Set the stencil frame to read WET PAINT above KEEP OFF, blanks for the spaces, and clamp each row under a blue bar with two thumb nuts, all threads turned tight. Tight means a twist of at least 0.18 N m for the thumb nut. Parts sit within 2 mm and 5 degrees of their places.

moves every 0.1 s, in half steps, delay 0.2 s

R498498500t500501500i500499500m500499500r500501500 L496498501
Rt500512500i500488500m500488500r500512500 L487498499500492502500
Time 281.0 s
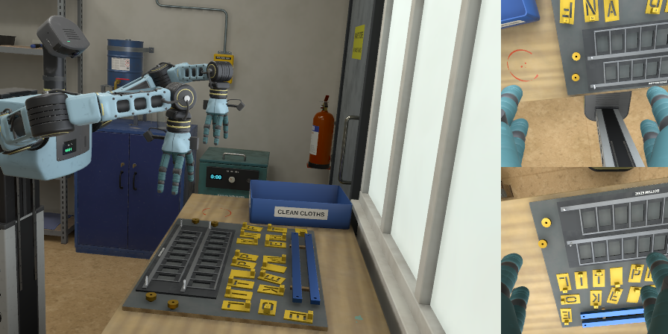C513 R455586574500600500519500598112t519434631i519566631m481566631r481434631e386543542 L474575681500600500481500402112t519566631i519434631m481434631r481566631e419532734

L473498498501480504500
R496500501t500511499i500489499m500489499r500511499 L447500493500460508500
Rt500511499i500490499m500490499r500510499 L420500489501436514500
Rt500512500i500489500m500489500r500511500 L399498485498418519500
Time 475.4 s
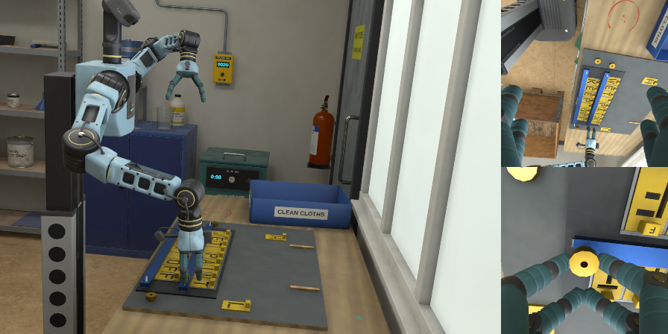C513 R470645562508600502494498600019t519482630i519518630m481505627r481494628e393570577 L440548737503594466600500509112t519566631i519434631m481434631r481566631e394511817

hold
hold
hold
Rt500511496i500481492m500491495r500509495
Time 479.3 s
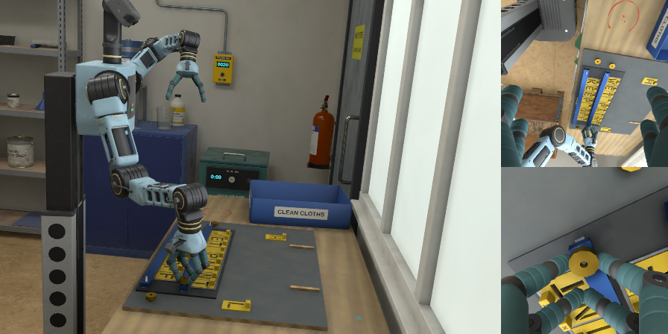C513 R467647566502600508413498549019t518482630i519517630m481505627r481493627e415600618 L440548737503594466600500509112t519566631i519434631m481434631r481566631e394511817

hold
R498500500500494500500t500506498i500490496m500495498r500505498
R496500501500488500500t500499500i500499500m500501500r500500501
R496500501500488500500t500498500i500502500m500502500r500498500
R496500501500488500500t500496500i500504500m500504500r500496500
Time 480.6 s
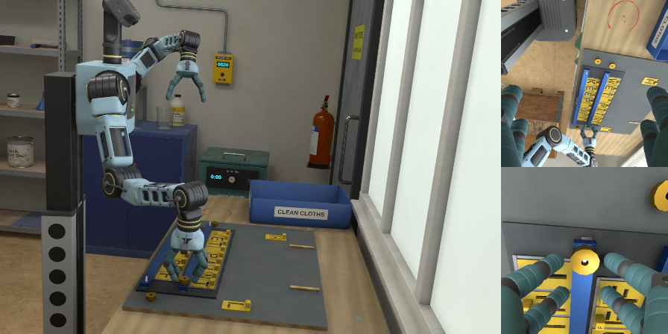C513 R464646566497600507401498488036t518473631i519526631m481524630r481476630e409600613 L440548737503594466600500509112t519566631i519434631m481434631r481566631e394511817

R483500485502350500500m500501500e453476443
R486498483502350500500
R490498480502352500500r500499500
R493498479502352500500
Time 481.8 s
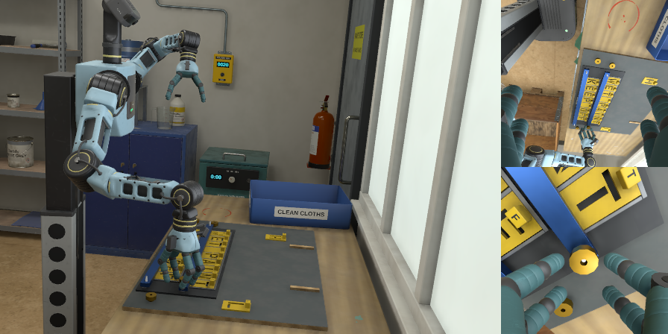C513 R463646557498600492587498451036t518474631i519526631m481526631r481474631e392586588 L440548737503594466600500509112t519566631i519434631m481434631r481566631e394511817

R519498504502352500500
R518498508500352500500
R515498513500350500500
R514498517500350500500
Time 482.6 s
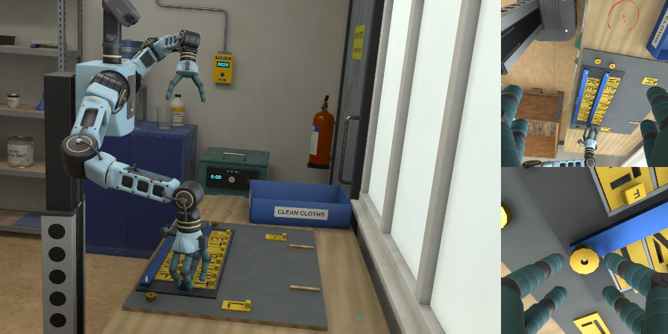C513 R469646559507600499540498592036t518474631i519526631m481526631r481474631e392574579 L440548737503594466600500509112t519566631i519434631m481434631r481566631e394511817

R492500522500350500500
R488500521500352498500
R485502517500366498500
R485502514502386500500
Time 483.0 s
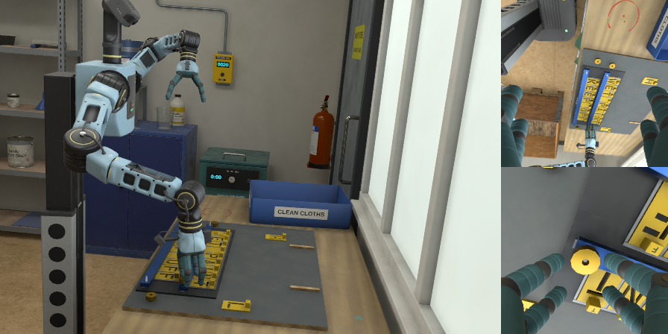C513 R469646563506600505459498591036t518474631i519526631m481526631r481474631e394569577 L440548737503594466600500509112t519566631i519434631m481434631r481566631e394511817

R488500509502424500500
R493500504500458500500
hold
hold
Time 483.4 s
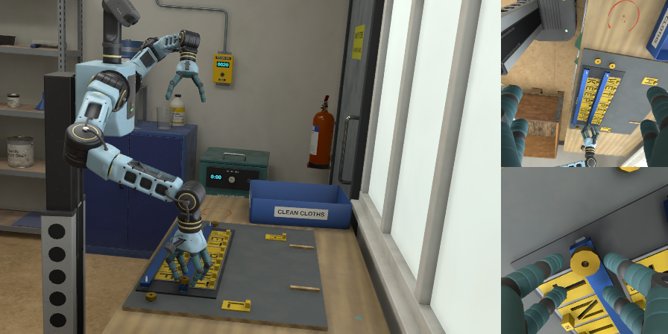C513 R467646565502600508411498546036t518474631i519526631m481526631r481474631e395566575 L440548737503594466600500509112t519566631i519434631m481434631r481566631e394511817

hold
hold
R498498500500506500500t500511500i500490500m500489500r500511500
R500498500500512500500t500506498i500492498m500491498r500508498
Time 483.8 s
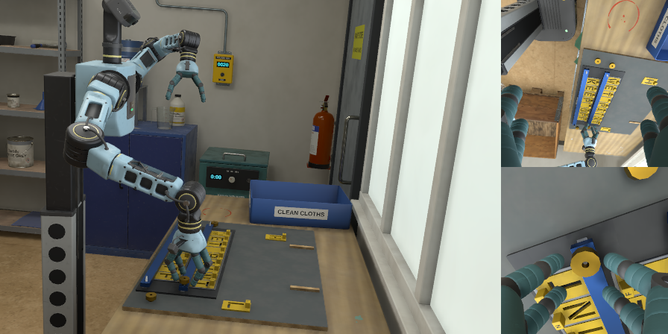C513 R467647565501600508408498539036t518474631i519526631m481526631r481474631e395566575 L440548737503594466600500509112t519566631i519434631m481434631r481566631e394511817

R500498500500514500500t500504500i500497500m500497500r500503500
R500498500500516500500t500504500m500496500r500504500
R502498500500532500500t500503501i500501501r500502501
R505498497500554500500t500501500r500503500
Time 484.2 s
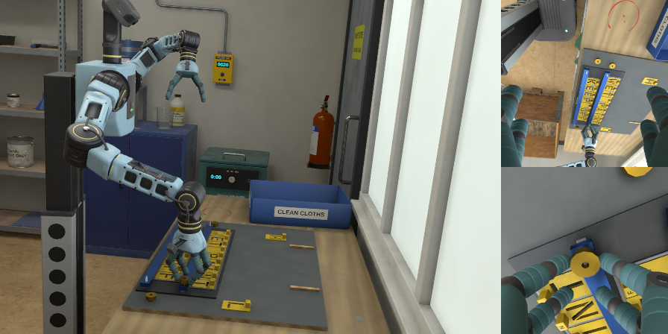C513 R467647565501600508411498545024t518480631i519521630m481519630r481481630e395566575 L440548737503594466600500509112t519566631i519434631m481434631r481566631e394511817

R507498492500588500500t500507497i500489497m500491497r500509497
R508498488500618500500t500515494i500477491m500480491r500520491
R507498484500636500500t500519491i500471486m500476487r500524487
R504498483500644500500t501517493i500475489m500485492r500515492
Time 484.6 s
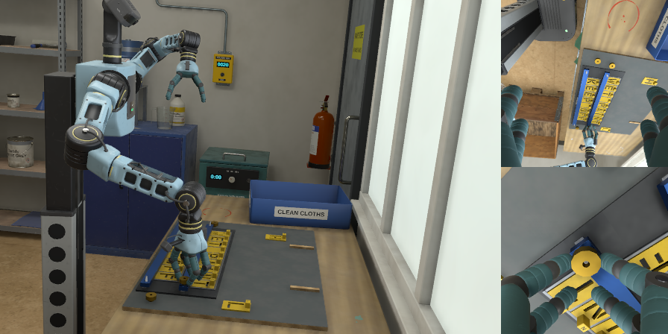C513 R468647564504600507430498571021t518483631i519520631m481512629r481487629e395567576 L441549737503594466600500509112t519566631i519434631m481434631r481566631e394511817

R500498482500648500500i500476490m500489495r500511495
R496496480498648500500t500515495i500478491m500491496r500510496
R492496481498650500500t500514495m500492496r500509496
R488496484498650500500t500513495i500480492m500492496r500508496
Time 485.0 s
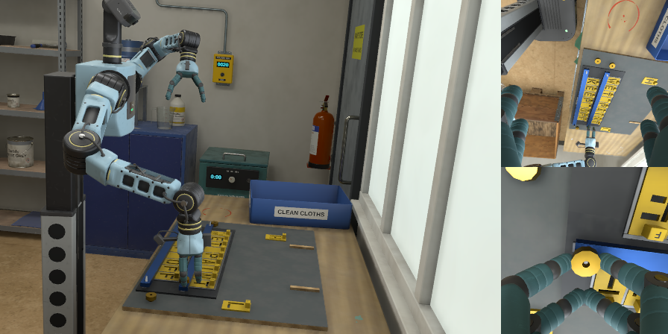C513 R469647561508600503502497600019t519484630i519519631m481505627r481494626e393571577 L440548737503594466600500509112t519566631i519434631m481434631r481566631e394511817

R485498487500650500500t500512495i500481493m500494497r500506497
R481498490500648500500t500512496i500483494m500495498r500505498
R480498494500648500500t500511496i500484494m500496498r500504498
R479496496498648500500
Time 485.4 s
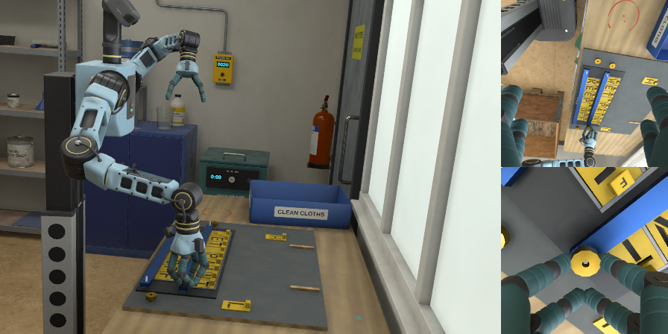C513 R467647558506600496575498566020t518483631i519519631m481506627r481494627e392575580 L440548737503594466600500509112t519566631i519434631m481434631r481566631e394511817

R478498501498650500500i500485495m500497499r500503499
R478498505498650500500t500511497
R480498510500650500500
R483498514500650500500
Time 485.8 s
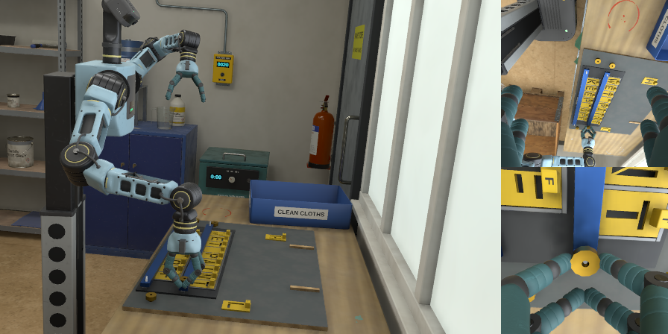C513 R464647557501600493599498489020t518483631i519519631m481506627r481493627e391581584 L440548737503594466600500509112t519566631i519434631m481434631r481566631e394511817

R483498518500650500500t500510497i500487496m500497499r500503499
R488498519498648500500i500488496m500499499r500501499
R492498520498648500500t500509497i500489497r500501500
R496498521498648500500t500508497i500490497m500501500r500499500
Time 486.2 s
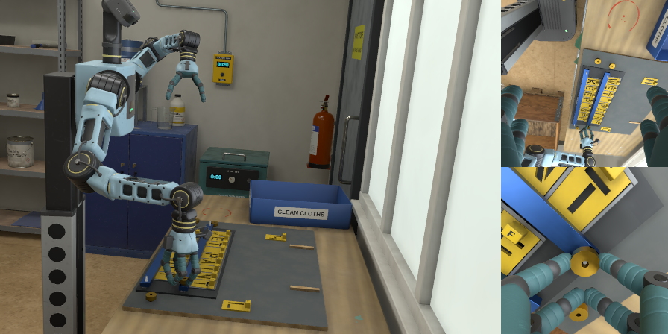C513 R461647559495600495559498419020t518483631i519519631m481506628r481493627e392588590 L440548737503594466600500509112t519566631i519434631m481434631r481566631e394511817

R501498522500650500500i500491497
R505498522500650500500
R509498521500650500500
R512498518500648500500t501509497i500489496m500499500r500501500
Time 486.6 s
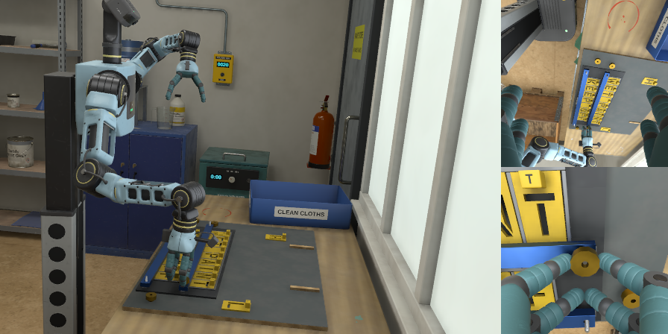C513 R460647562492600500480498402020t518482631i519519631m481507628r481492628e396594598 L440549737503594466600500510112t519566631i519434631m481434631r481566631e394511817

R516498515500648500500i500488496m500498499r500502499
R519498510500648502500t500510497
R520498506500648502500t500509497
R519498502500646502500
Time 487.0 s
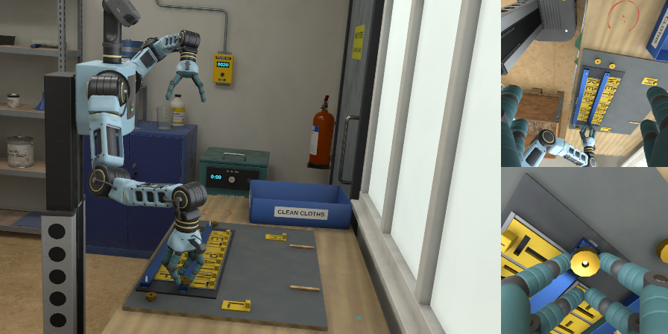C513 R463647565495600506414499449020t518483631i519519631m481507627r481492627e403599607 L440549737503594466600500509112t519566631i519434631m481434631r481566631e394511817

R518498498498634500500
R514498497498614500500
R508498498498576500500
hold
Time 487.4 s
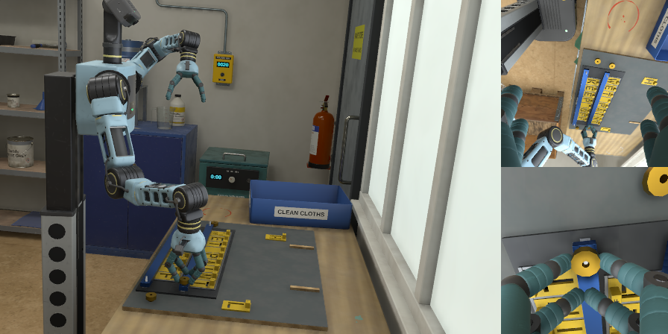C513 R466647566500600508403498525020t518483631i519520631m481507627r481493627e412600615 L441549737503594466600500509112t519566631i519434631m481434631r481566631e394511817

hold
R498498500500504500500
hold
hold
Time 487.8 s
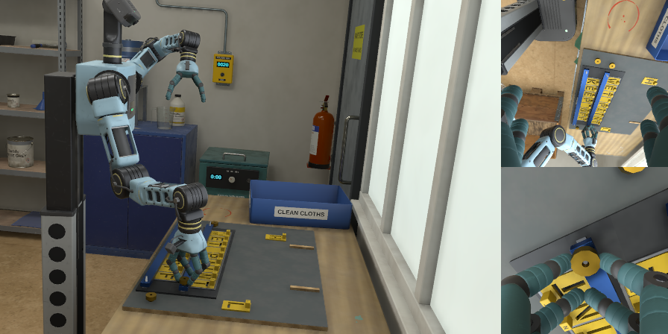C513 R467647565502600508412498548020t518483631i519519631m481507627r481493627e415600618 L440548737503594466600500509112t519566631i519434631m481434631r481566631e394511817

R497498503500494500500t500504499i500494498m500499500r500501500
R497498503500490500500t500499500i500499500m500501500r500500501
R497498503500490500500t500498500i500502500m500502500r500498500
R497498503500488500500t500496500i500504500m500504500r500496500
R495496503500474500500t500492500i500509500m500512502r500488502
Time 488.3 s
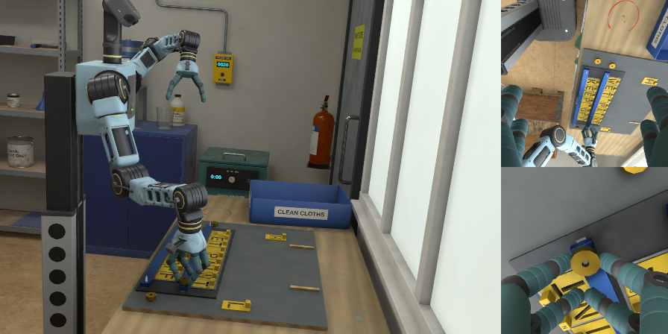C513 R467647565502600508411498546022t518482631i519520631m481507627r481492628e415600618 L440548737503594466600500509112t519566631i519434631m481434631r481566631e394511817

R491496504500450500500i500506500m500514503r500486503
R486494503500416500500t500496500i500502500m500513503r500488503
R480494502500384500500r500492502
R477496499500364500500m500505501r500495501
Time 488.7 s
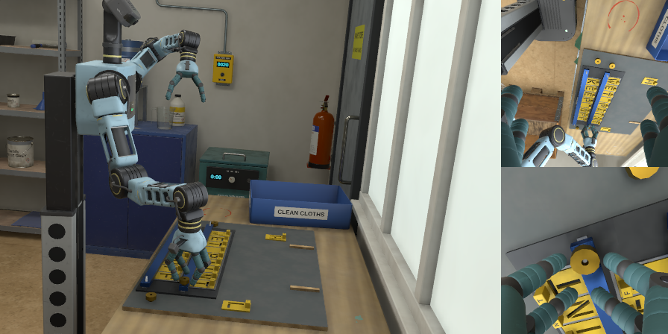C513 R466646566501600508406498534036t518475631i519527631m481517629r481483629e414600617 L440549737503594466600500509112t519566631i519434631m481434631r481566631e394511817

R476498495500354500500r500497500
R478498492502352500500e447486446
R479498488502350500500e447482442
R483498485502350500500m500501500e451476441
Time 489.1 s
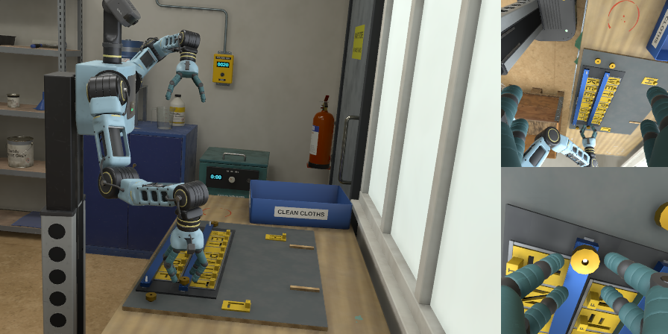C513 R463646566495600506406498466036t518474631i519526631m481525631r481475631e408600611 L440548737503594466600500509112t519566631i519434631m481434631r481566631e394511817

R486500481502350500500
R491500479502352500500
R495500478502352500500
R500498480502352500500
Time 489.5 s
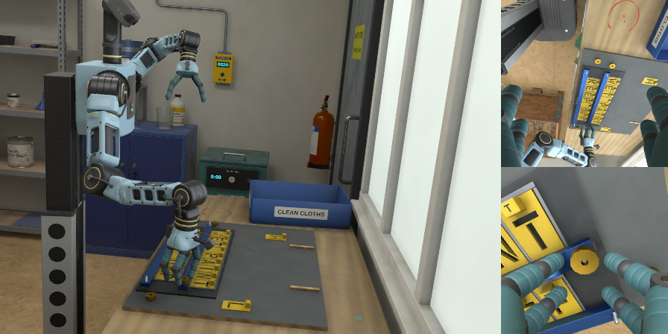C513 R461646563492600501462498407036t518474631i519526631m481525631r481474631e399597602 L440548737503594466600500509112t519566631i519434631m481434631r481566631e394511817

R504498481500350500500
R508498482500350500500
R513498485500350500500
R516498488502350500500
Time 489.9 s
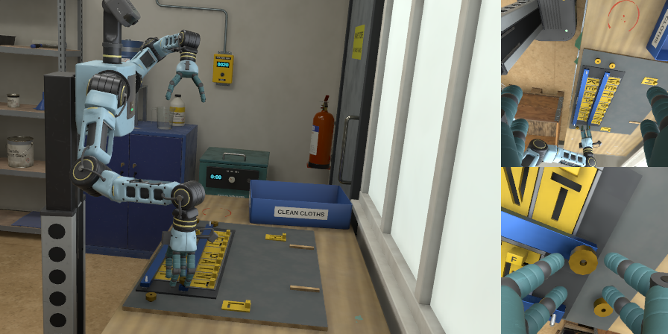C513 R461646559494600495543498410036t518474631i519526631m481526631r481474631e394591594 L440548737503594466600500509112t519566631i519434631m481434631r481566631e394511817

R519498492502350500500
R520498496502350500500
R518498500502352498500
R518498506502352498500
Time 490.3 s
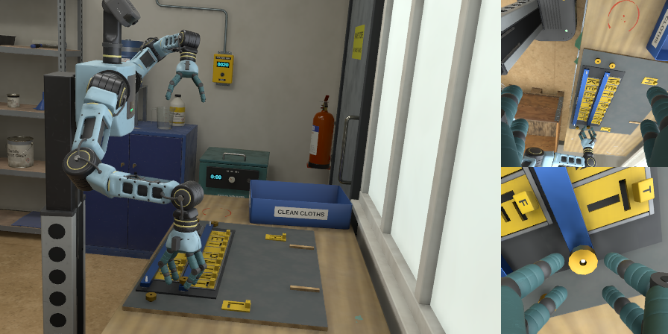C513 R464646557499600492596498472036t518474631i519526631m481526631r481474631e392584587 L440548737503594466600500509112t519566631i519434631m481434631r481566631e394511817

R517498511500350498500
R516498515500350500500
R514498517500350500500
R509498521500350500500
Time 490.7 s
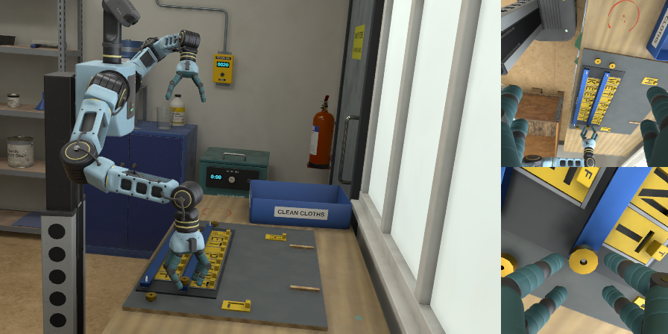C513 R467646558506600495585498552036t518474631i519526631m481526631r481474631e391578582 L440548737503594466600500509112t519566631i519434631m481434631r481566631e394511817

R505498522500350500500
R499498523500350500500
R494498522500350500500
R491500522502350500500
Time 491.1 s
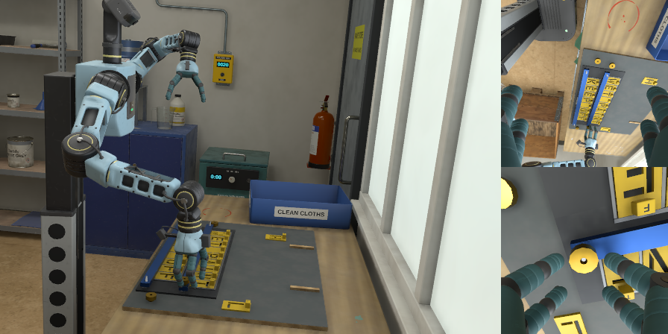C513 R469646561508600501518498598036t518474631i519526631m481526631r481474631e393573578 L440548737503594466600500509112t519566631i519434631m481434631r481566631e394511817

R488502519502352500500
R485502516502366500500
R485502514502386500500
R488500509500424500500
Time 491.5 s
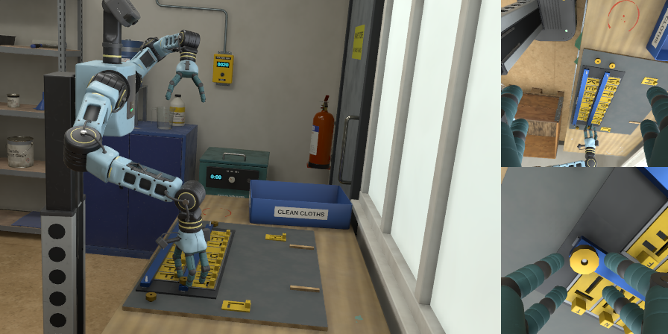C513 R468646564504600506439498579036t518474631i519526631m481526631r481474631e394568576 L440548737503594466600500509112t519566631i519434631m481434631r481566631e394511817

R493500506500458498500
R497498503
hold
hold
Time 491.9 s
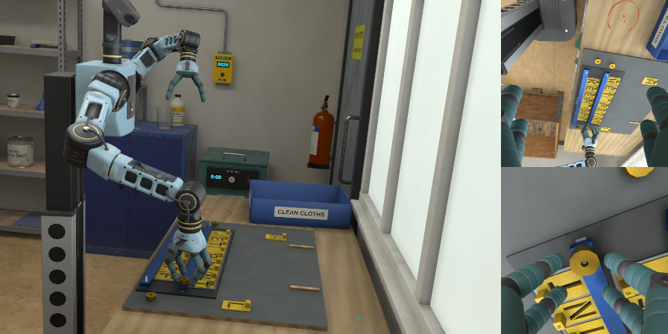C513 R467647566501600508408498540036t518474631i519526631m481526631r481474631e395566575 L440548737503594466600500509112t519566631i519434631m481434631r481566631e394511817

R498498500
R498498500500504500500t500511500i500494500m500490500r500510500
R500498500500510500500
R500498500500512500500t500506500i500494500m500495500r500505500
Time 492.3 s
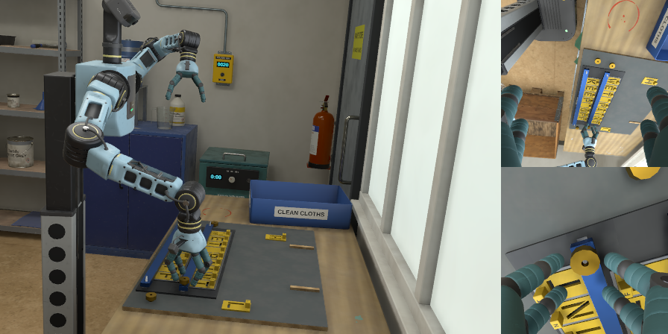C513 R467647566501600508407498538036t518474631i519526631m481526631r481475631e395566575 L440548737503594466600500509112t519566631i519434631m481434631r481566631e394511817

R500498500500512500500i500494499m500496500r500504500
R500498500500522500500t500503499i500498499m500499500r500501500
R502498498500542500500t500508498i500492498m500493498r500507498
R507498494500572500500t500512496i500486495m500487495r500513495
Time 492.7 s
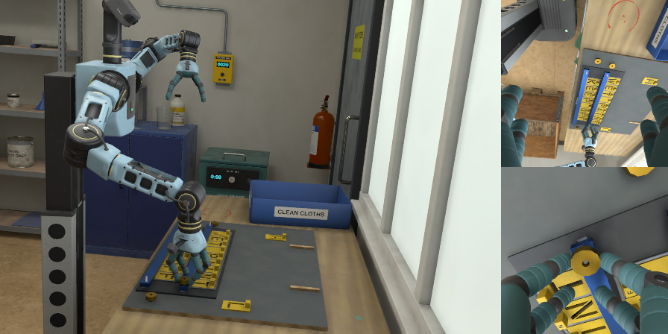C513 R467647565502600508410498543023t518482632i519520631m481517631r481483631e395566575 L440548737503594466600500509112t519566631i519434631m481434631r481566631e394511817

R508498490500604500500t500513495i500482494m500485494r500515494
R509498486500628500500t500511495i500485494m500491496r500509496
R507498484500642500500t500509496i500487495m500498499r500502499
R504498481500648500500t501507497i500489496m500501500r500499500
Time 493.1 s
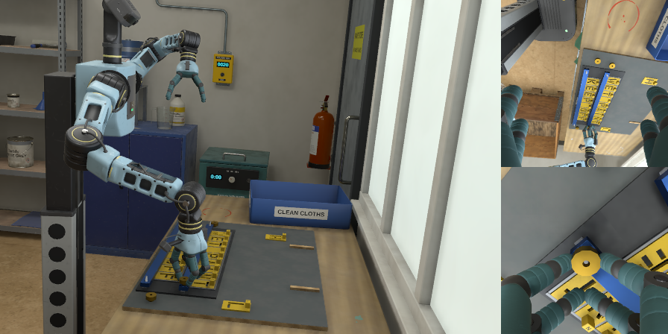C513 R468647564505600507435498576020t518484631i519520631m481506627r481494627e394568576 L441548737503594466600500509112t519566631i519434631m481434631r481566631e394511817

R500498480500650500500t501507498i500490497m500501501
R496498480500650500500t500509497i500488496m500499500r500501500
R490498482498650500500t500510497i500487496m500497499r500503499
R486498485498650500500
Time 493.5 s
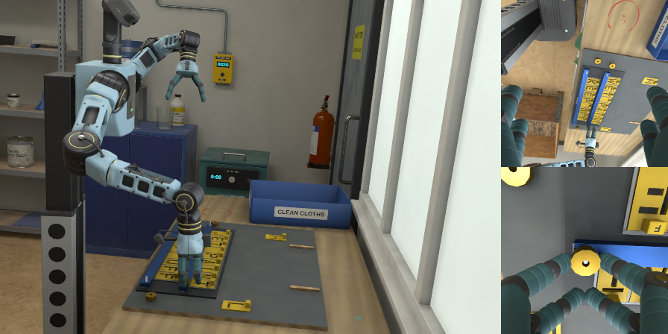C513 R469647561508600502511497599020t519483631i519520631m481508628r481492627e393572578 L440548737503594466600500509112t519566631i519434631m481434631r481566631e394511817

R483498487500650500500t500509497m500498499r500502499
R481498490500650500500i500488496m500499499r500501499
R478498492500650500500
R477498499500650500500t500508497i500490497m500501500r500499500
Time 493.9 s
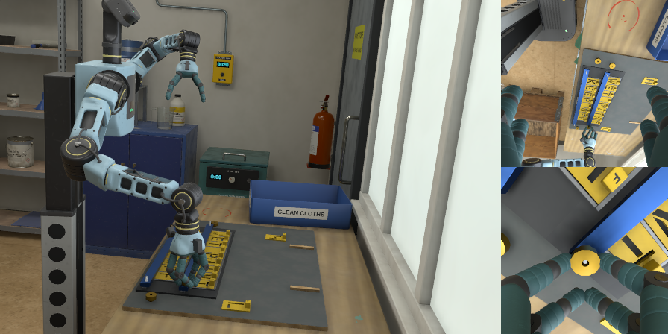C513 R467647558506600495581498559020t518483631i519519631m481507628r481493627e392576581 L440548737503594466600500509112t519566631i519434631m481434631r481566631e394511817

R478498503498650500500m500499500r500500501
R479498507498650500500t500509497i500489496r500501500
R480496510498650500500t500510497i500487496m500497499r500503499
R483498514500650500500i500488496
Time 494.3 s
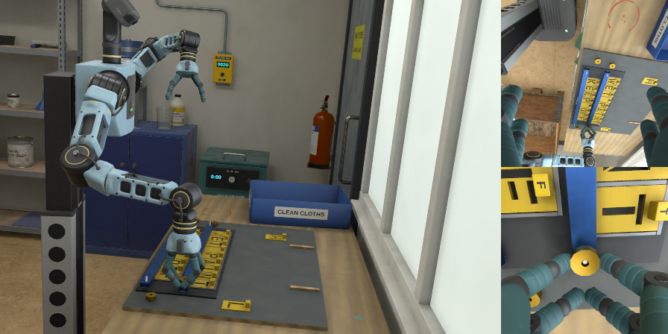C513 R464647557500600493598498480020t518483631i519519631m481507628r481492628e391582585 L440548737503594466600500509112t519566631i519434631m481434631r481566631e394511817

R485498517500650500500m500498499r500502499
R488498521500650500500i500489496m500499499
R492498522500650500500t500510497i500490497r500501500
R497498523498650500500i500491497m500501500r500500499
